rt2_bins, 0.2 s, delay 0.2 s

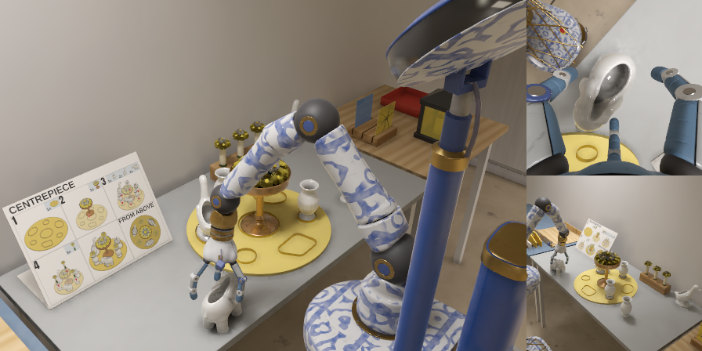R 459 156 103, -9 24 -97, 97 25 -3, 115, tips 0 -65 147, 57 33 146, -58 33 147. Base. Camera -332 894 1130, 55 -64 -53, -75 -66 1

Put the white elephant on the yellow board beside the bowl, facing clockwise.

0 127 131 117 128 128 128 64 128 128 128 128 128 128 130 127 128 128 128 128
